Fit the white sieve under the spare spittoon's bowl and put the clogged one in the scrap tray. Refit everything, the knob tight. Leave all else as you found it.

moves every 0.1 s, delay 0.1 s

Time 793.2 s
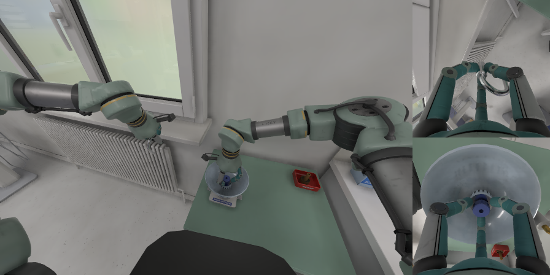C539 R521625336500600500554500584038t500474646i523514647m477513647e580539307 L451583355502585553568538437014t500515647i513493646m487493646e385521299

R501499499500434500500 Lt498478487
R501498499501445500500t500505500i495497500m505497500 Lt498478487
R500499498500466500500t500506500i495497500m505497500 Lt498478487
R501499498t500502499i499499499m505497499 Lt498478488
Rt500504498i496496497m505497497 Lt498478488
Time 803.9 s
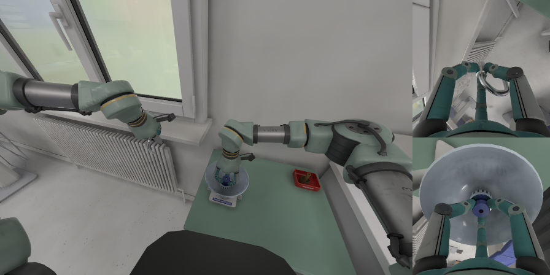C539 R521626336500600499461499408023t500480646i517510646m485511646e584552307 L451583355502585553568538437014t500515646i513493646m487493646e385521299

R501497499500540500500i466481474m530476474 Lt498479488
R502497499500540500500 Lt498479488
R502497499500540500500 Lt498479488
R502497499500540500500 Lt498479488
R502497498500540499500t500527484i464483474m527474475 Lt498479488
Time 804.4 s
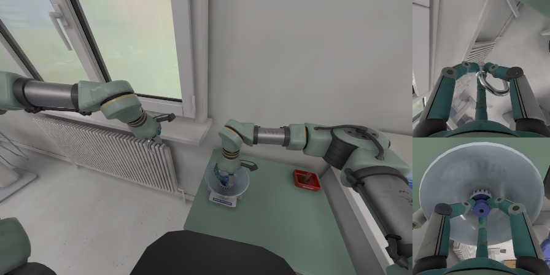C539 R521626336499600499417499445023t500480646i519509646m486512646e585555307 L451583355502585553568538437014t500515646i513493646m487493646e386520299

R502497498500540500500 Lt498479488
R502497498500533500500i463485474m525472475 Lt498479488
R502497497500521500500 Lt498479488
Rt501527484i462487473m523470475 Lt498479488
Lt498479489m521517484
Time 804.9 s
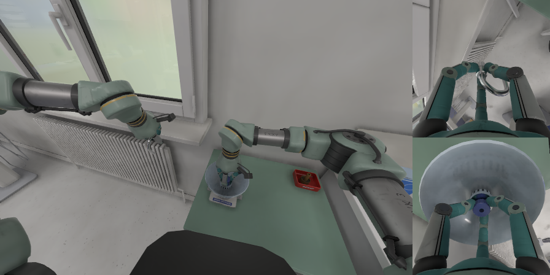C539 R521626336500600500401500487024t500480646i520507646m488514645e585558307 L451583355502585553568538437014t500515646i513493646m487493646e385520298

Rt501527484i461488473m522469475 Lt498479489
Lt498479488
Rt500515493i479492489m513482489 Lt498479488m522517483
Rt500499500i500499500m501500500 Lt498479488
Rt500499500i501501500m499501500 Lt498479488
Rt500498500i501502500m498501500 Lt498479488
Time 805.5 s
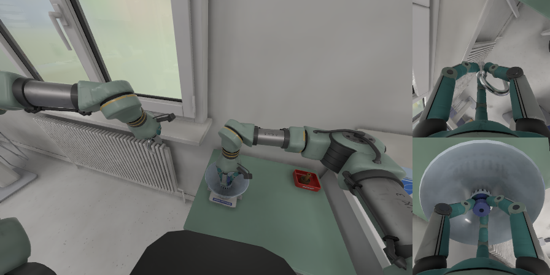C539 R521625336500600500401500488025t500479646i521507647m488514646e585558307 L451583355502585553568538437014t500515647i513493646m487493646e385520298

Rt500497499i502502499m497500499 Lt498479488
Rt500492500i506505500m491502499 Lt498479488
Rt500491500i506506500m488502499 Lt498479488
Rt500494501i504506500m488500500 Lt498479488
Rm494499501 Lt498479488
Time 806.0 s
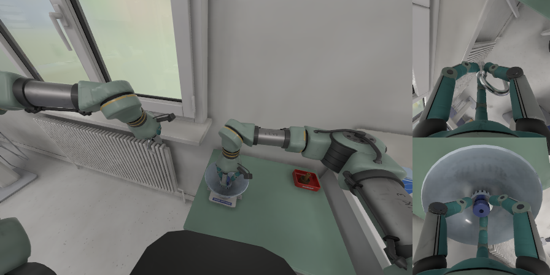C539 R521625336500600499401500489041t500471646i526512646m479518646e585558307 L451583355502585553568538437014t500515647i513493646m487493646e385521299

Ri500502500m498498501 Lt498479488
R501497499 L501498498t498479488
R501494499 Lt498479488
R501487499 Lt498479488
R501480499 Lt498479488
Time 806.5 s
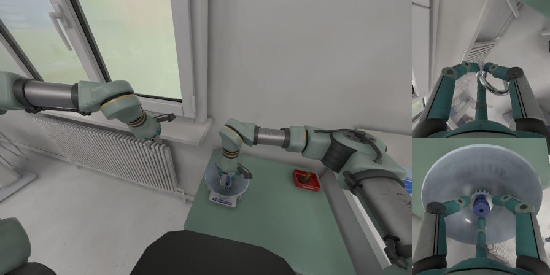C539 R521625336500600499401500489047t500468647i527515646m473516647e585558307 L451583355502585553568538437014t500515647i513493646m487493646e385521299

R502473498 Lt498479488
R504468498501500500500 Lt498479488
R511467497503500499500 Lt498479488
R521468495505500498500 Lt498479488
R535472494507500497500t500491500i508505500m493504500 L504499499t498479488
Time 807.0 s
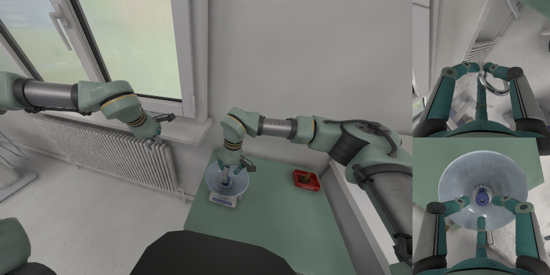C539 R522614336500600501401500489047t500468647i527515646m473516647e586551306 L451583355502585553568538437014t500515647i513493646m487493646e385521299

R547475492510500497500t500483500i515509500m485508500 L511499500498500500500t498479488
R556478491512500496500t500476500i521512500m479512500 L523501501496500500500t498479488
R560479490513500496500t500477500i521512500m479512500 L538503503493500500500t498479488
R561479491513500495500 L551505505490500501500t498479488i485512490
R561479491512500495500 L561507507488500501500t498479488
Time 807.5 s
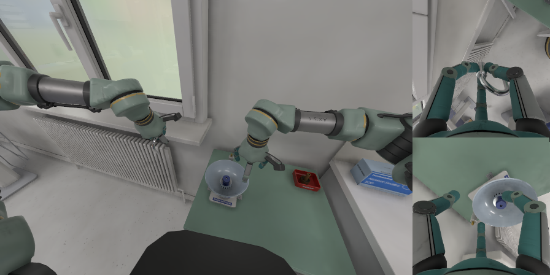C539 R542603334505599516401507489093t500444647i547527647m453527647e604542296 L458584356502587550568535436014t500515647i513493646m487493646e391519304

R560479491513500495500 L566508507486500500500t498479488
R560479490513500495500 L568509507486500500500t498479488
R560480490513500495500 L568508507486501500500t498479488
R560480490513500495500 L568508507486501500500t498479488
R557480491512500495500 L568508507486500500500t498479488
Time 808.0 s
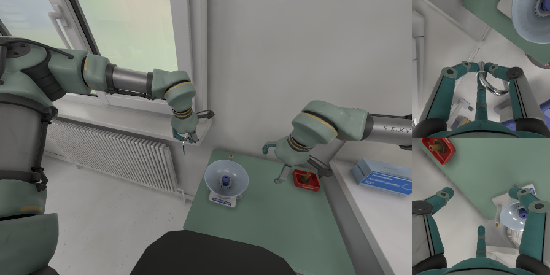C539 R568595330512593535402516492109t500437647i554531647m446531647e623537277 L485588359501595531568522430014t500515647i513493646m487493646e419517319

R552482491511500495500 L568509506486500500500t498479488
R542485493509500496500e521503461 L566509507487500500500t498479488i484511490
R530489495507501497500e514501471 L564509507487500500500t498479488
R517492497 L557511507489500499500t498479488
R506495498502500499500 L547514505491500499500t498479488
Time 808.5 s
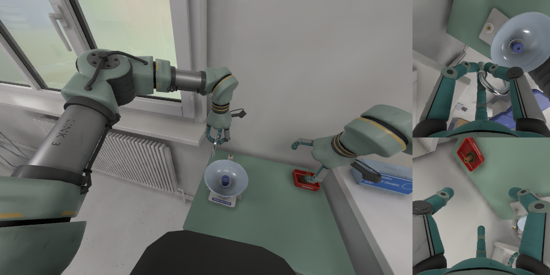C539 R589588328517586549403523495109t500437647i554531647m446531647e635538257 L514593361500599510568508427014t500515647i513493646m487493646e450523327

R500497499 L532518504494500499500t498479488
R498498499 L517521502496500500500t498479488
L506523500t498479488
L500523499t498479488
L499519499t498479488
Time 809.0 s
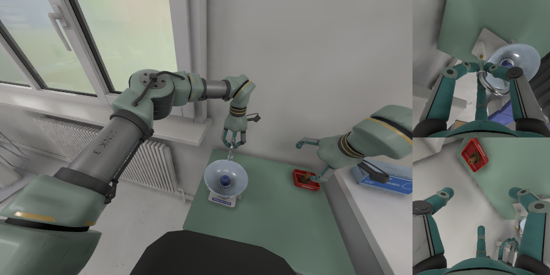C539 R591587328518585550403523495109t500437647i554531647m446531647e635538255 L528601363500600500568500426014t500515647i513493646m487493646e467532327

L498514499t498479488
L499507499t498479488
Lt498479488
Lt498479488
L498499499t498479488
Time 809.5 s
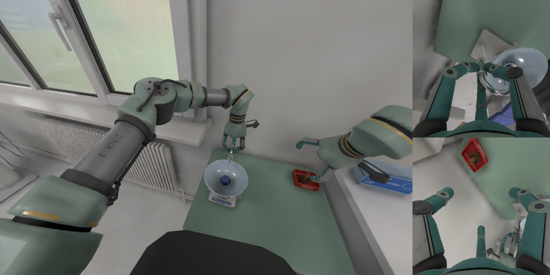C539 R591587328518585550403523495109t500437647i554531647m446531647e636538254 L529607363500600500568500426014t500515647i513493646m487493646e468536328

Lt498479488
Lt498479488
Lt498479488
Lt498479488
R497498499 Lt498479488
Lt498479488
Lt498479488
Lt498479488
Lt498479488
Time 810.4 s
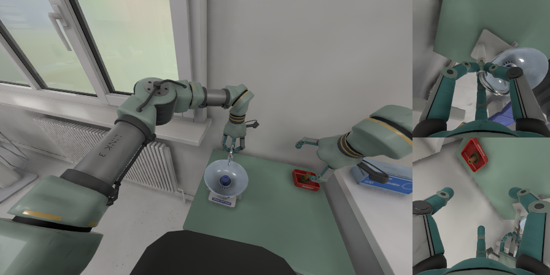C539 R591587328518585550403523495109t500437647i554531647m446531647e636538255 L529607363500600500568500426014t500515647i513493646m487493646e468536328

Lt498479488
Lt498474484i480513487m526519479
L498499498t498471481i476516483m530521475
L498501498t498470480i475516481m530521473
L498503498t498471480
L498505498t498472482
L498507498t498477487i481513488m524519481
L499507499t498479489i484512490m521517484
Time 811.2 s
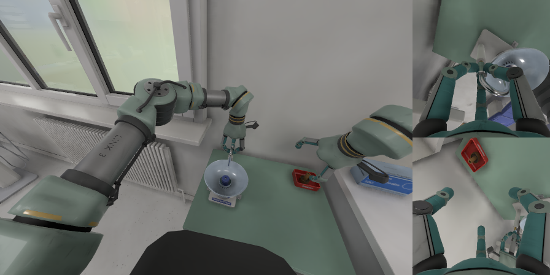C539 R591587328518585550403523495109t500437647i554531647m446531647e636538255 L529609363500600500568500426013t500514646i513493646m487493646e467537329

L499506499t498478488m522518483
L499504499t498477487
Lt498477487
Lt498477487
Lt498477487
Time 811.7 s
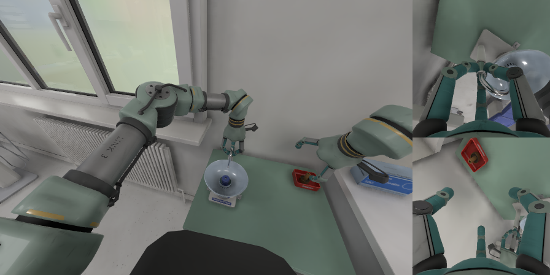C539 R591587328518585550403523495109t500437647i554531647m446531647e636538255 L529611363500600500568500426013t500515646i513493646m487493646e468538329

Lt498477487
Lt498477487
Lt498477486
L499502498t498477486
L499504498t498477486
L499507498t498477487
L499507499t498477487
L499510499t498475485i480513487m525519480
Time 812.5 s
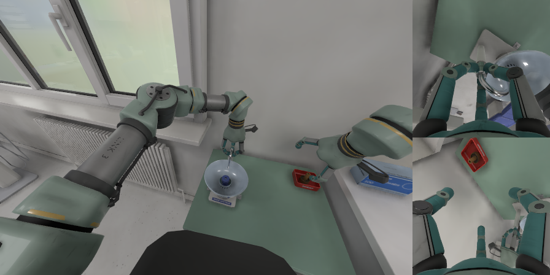C539 R591587328518585550403523495109t500437647i554531647m446531647e636538255 L529613363500600500568500426013t500515646i513493646m487493646e468539329

R499499500 L499512499t498473483i477515484m528520477
R499499501 L499514499t498471481i475517481m530522474
L499516499t500474483i470518475m531518475
L499516499t500474484
Li470518476m531518476
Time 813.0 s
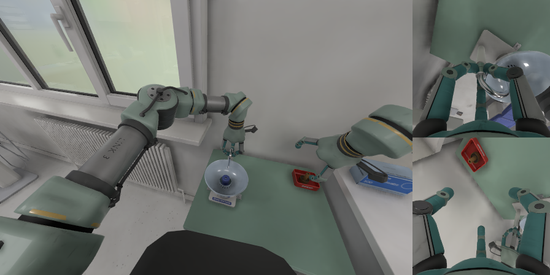C538 R591586329518584550403523495109t500437647i554531647m446531647e636538256 L529613364501600501568500426013t500514645i512492645m487492645e468540330

L498510499
L498505499
L498499499
L498495499
L498494499
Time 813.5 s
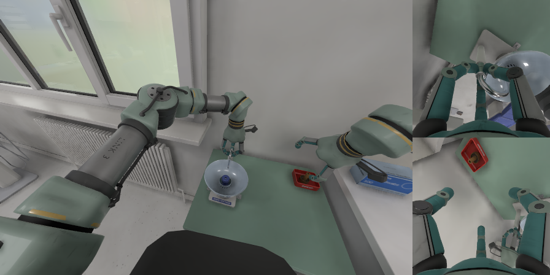C539 R591587328518585550403523495109t500437647i554531647m446531647e636538256 L529613363500600500568500426013t500514645i512492645m487492645e468540330

hold
hold
L499497499t500479488i476514483m525514483
L499498499t500493497i491505496m509505496
Lt500501500i501500500m499500500
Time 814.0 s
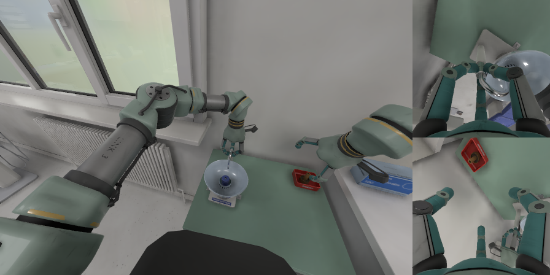C539 R591587328518585550403523495109t500437647i554531647m446531647e635538255 L528613363500600500568500426013t500514646i512492645m487492646e467539329

Lt500502500i502499500m499499500
Lt500503499i502499499m498499499
Lt500503499i503498499m497498499
L498496498t500512500i510494500m489494500
L498492498i510494501
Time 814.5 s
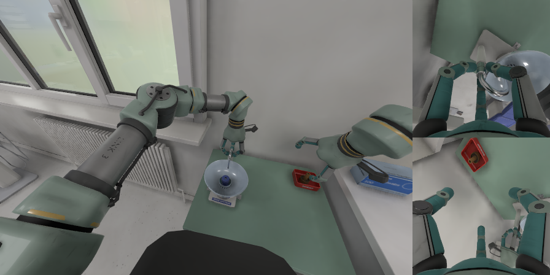C539 R591587328518585550403523495109t500437647i554531647m446531647e635538255 L529613363500600500568500426022t500519646i516490645m483490646e468539329

L498484498i508496501m493496501
L499477498
L498470498501500499500t500501500
L498467497502500499500
L495466494504500497500i501500500
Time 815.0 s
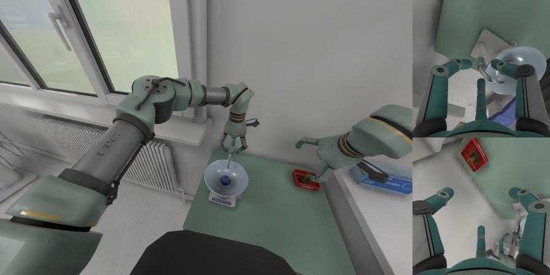C539 R591587328518585550403523495109t500437647i554531647m446531647e635538255 L529604363501600501567500426042t500529646i525485646m474485647e467535328

L492466490507500495500t500505500i505497500m496498500
L488467486512500492500t500513500i512493500m489494500
L486467482515500490500t500518500i515491500m485491500
L485468478517500488500t500513500i512493500
L484468477518500487500
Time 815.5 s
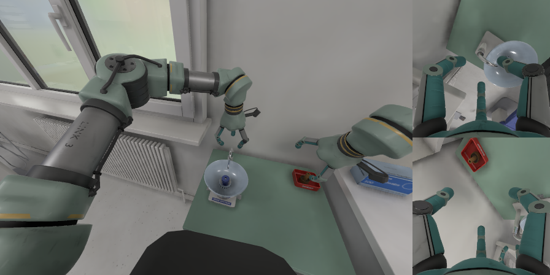C539 R591587328518585550403523495109t500437647i554531647m446531647e635538255 L525590358510598516568505427070t500544646i537479646m463479647e455524327

L484469476519500487500
L485470477518500487500
L486472478517500488500
L487475481515500490500
L490481485512500492500
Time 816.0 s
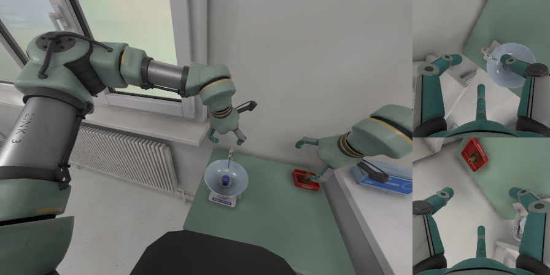C539 R591587328518585550403523495109t500437647i554531647m446531647e636538255 L520577350528587541569512429079t500548646i541476646m459476647e435515323

L493487489508500494500
L496493494
hold
hold
hold
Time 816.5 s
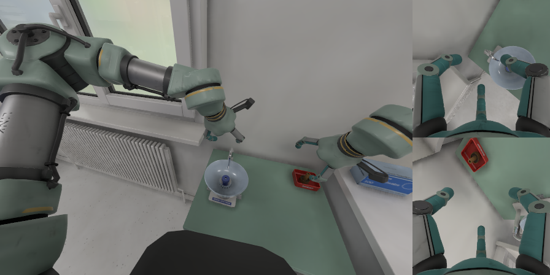C539 R591587328518585550403523495109t500437647i554531647m446531647e636538255 L518573347534580549570513430079t500548646i541476646m459476647e429512320

hold
hold
hold
hold
hold
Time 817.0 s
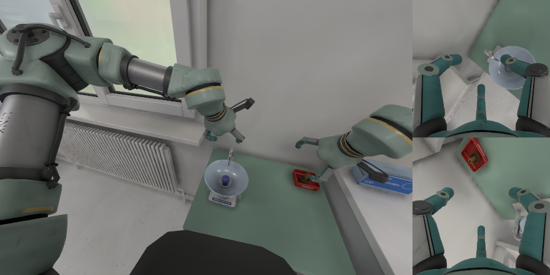C539 R591587328518585550403523495109t500437647i554531647m446531647e636538255 L518573347534580549570513430079t500548646i541476646m459476647e429512320

hold
hold
hold
hold
hold
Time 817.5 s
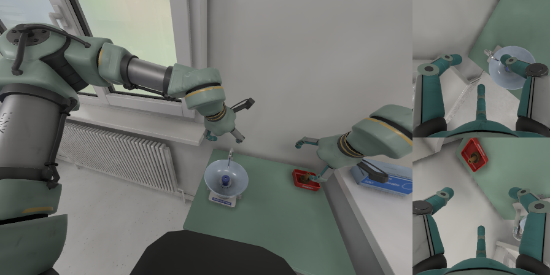C539 R591587328518585550403523495109t500437647i554531647m446531647e636538255 L518573347534580549570513430079t500548646i541476646m459476647e429512320

done
